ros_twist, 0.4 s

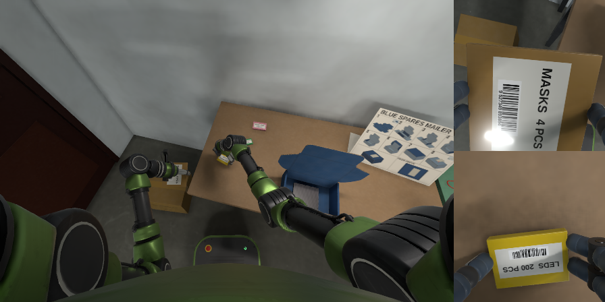R 582 14 851, 2 -3 -100, -53 -85 1, 65, tips 0 -41 145, 12 40 147, -12 41 146. L 427 236 996, 29 0 -96, 0 -100 0, 104, tips 0 61 146, 12 -60 147, -12 -60 147. Base. Head 0 60. Camera 101 1 1770, 50 0 -87, 0 -100 0

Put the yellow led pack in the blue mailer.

right_twist: {linear: {x: -0.034, y: -0.128, z: 0.197}, angular: {x: -0.06, y: -0.33, z: 0.27}}
right_gripper: {position: 0.050}
right_thumb: {thumb_x: 0.000, thumb_y: 0.000, thumb_z: 0.000}
right_index: {index_x: 0.000, index_y: 0.000, index_z: 0.002}
right_middle: {middle_x: 0.000, middle_y: 0.000, middle_z: 0.000}
left_twist: {linear: {x: -0.001, y: 0.000, z: 0.000}, angular: {x: 0.00, y: 0.00, z: 0.00}}
left_gripper: {position: 0.090}
left_thumb: {thumb_x: 0.000, thumb_y: 0.000, thumb_z: 0.000}
left_index: {index_x: 0.000, index_y: 0.000, index_z: 0.000}
left_middle: {middle_x: 0.000, middle_y: 0.000, middle_z: 0.000}
cmd_vel: {linear: {x: 0.000, y: 0.000}, angular: {z: 0.000}}
head: {pan: 0.00, tilt: 0.00}
